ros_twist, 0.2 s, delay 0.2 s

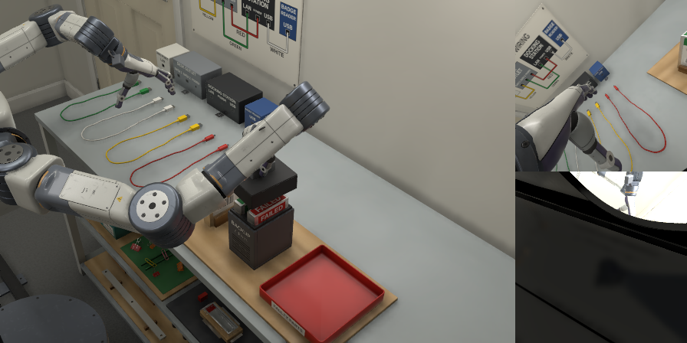R 477 -488 255, -1 0 -100, 0 100 0, 10, tips 16 33 124, 20 58 126, 5 58 125, -12 57 121, -28 54 109. L 475 -41 217, -2 0 -100, -98 17 2, 96, tips 15 27 115, 21 -120 115, 4 -121 116, -13 -121 112, -28 -115 94. Base. Camera -157 -1202 998, 52 59 -62, 75 -66 1

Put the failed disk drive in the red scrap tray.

right_twist: {linear: {x: 0.000, y: 0.000, z: 0.000}, angular: {x: 0.00, y: 0.00, z: 0.00}}
right_gripper: {position: 0.000}
right_thumb: {thumb_x: 0.000, thumb_y: -0.006, thumb_z: 0.005}
right_index: {index_x: -0.001, index_y: 0.003, index_z: 0.005}
right_middle: {middle_x: 0.000, middle_y: 0.000, middle_z: 0.000}
right_ring: {ring_x: 0.000, ring_y: 0.000, ring_z: 0.000}
right_little: {little_x: 0.000, little_y: 0.000, little_z: 0.000}
left_twist: {linear: {x: 0.000, y: 0.000, z: 0.000}, angular: {x: 0.00, y: 0.00, z: 0.00}}
left_gripper: {position: 0.096}
left_thumb: {thumb_x: 0.000, thumb_y: 0.000, thumb_z: 0.000}
left_index: {index_x: 0.000, index_y: 0.000, index_z: 0.000}
left_middle: {middle_x: 0.000, middle_y: 0.000, middle_z: 0.000}
left_ring: {ring_x: 0.000, ring_y: 0.000, ring_z: 0.000}
left_little: {little_x: 0.000, little_y: 0.000, little_z: 0.000}
cmd_vel: {linear: {x: 0.000, y: -0.024}, angular: {z: 0.00}}
